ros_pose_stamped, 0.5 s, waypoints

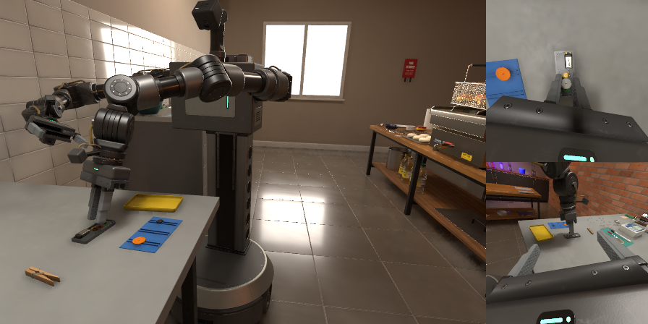R 571 -262 165, 38 91 -17, 87 -29 40, 110. L 717 -23 34, 32 -8 -95, -24 -97 0, 20. Camera 1166 453 335, -92 -27 -28, -29 96 2
right_pose: {position: {x: 0.5711, y: -0.2620, z: 0.1655}, orientation: {x: -0.536, y: -0.544, z: -0.600, w: 0.238}}
right_gripper: {position: 0.1100}
left_pose: {position: {x: 0.7166, y: -0.0234, z: 0.0341}, orientation: {x: 0.979, y: -0.119, z: 0.164, w: 0.019}}
left_gripper: {position: 0.0203}

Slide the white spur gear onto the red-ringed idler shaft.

right_pose: {position: {x: 0.5712, y: -0.2620, z: 0.1654}, orientation: {x: -0.536, y: -0.544, z: -0.600, w: 0.239}}
left_pose: {position: {x: 0.7169, y: -0.0239, z: 0.0284}, orientation: {x: 0.979, y: -0.119, z: 0.165, w: 0.018}}
left_gripper: {position: 0.0155}
